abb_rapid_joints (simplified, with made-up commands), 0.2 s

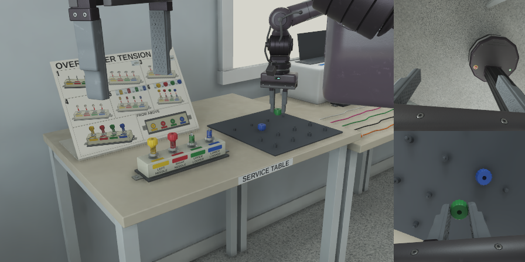R joints 94 92 -113 102 -72 -4 7, 348 -489 924, 0 -1 -100, 100 5 0, 25. L joints 28 138 -10 130 -77 47 119, 286 392 1221, 0 0 -100, 0 -100 0, 110. Torso joints 806. Base. Camera 38 742 1308, 42 -84 -34, -90 -43 -3
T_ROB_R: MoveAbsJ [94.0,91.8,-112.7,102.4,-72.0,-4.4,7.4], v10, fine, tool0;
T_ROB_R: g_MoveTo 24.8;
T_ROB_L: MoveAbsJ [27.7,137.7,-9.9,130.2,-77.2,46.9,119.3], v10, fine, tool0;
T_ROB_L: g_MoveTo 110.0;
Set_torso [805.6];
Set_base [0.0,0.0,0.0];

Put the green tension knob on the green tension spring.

T_ROB_R: MoveAbsJ [92.9,86.7,-110.3,105.7,-73.3,-4.5,-11.3], v300, fine, tool0;
T_ROB_R: g_MoveTo 0.4;
T_ROB_L: MoveAbsJ [27.9,137.7,-10.0,130.3,-77.2,46.9,119.3], v10, fine, tool0;
Set_base [0.1,0.0,0.0];
